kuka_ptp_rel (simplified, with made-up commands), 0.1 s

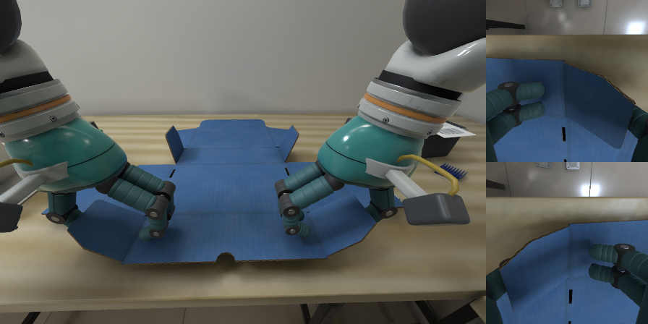R joints 72 56 -75 122 75 -71 -12, 350 -98 838, 0 20 -98, -8 98 20, 43, tips 0 -31 129, 12 29 130, -12 29 130. L joints 85 64 -93 126 78 -57 -10, 344 140 838, 0 -19 -98, 3 98 -19, 45, tips 0 32 129, 12 -30 130, -12 -30 130. Torso joints 476. Base. Head 0 34. Camera 196 0 1047, 82 0 -57, 0 -100 0

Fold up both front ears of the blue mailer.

R: PTP_REL {A1 0.31, A2 -0.47, A3 -0.04, A4 0.26, A5 -0.01, A6 0.35, A7 -2.75}
R: GRIP(43.1)
L: PTP_REL {A1 0.28, A2 -0.60, A3 0.17, A4 0.30, A5 -0.01, A6 0.26, A7 -2.95}
L: GRIP(44.3)
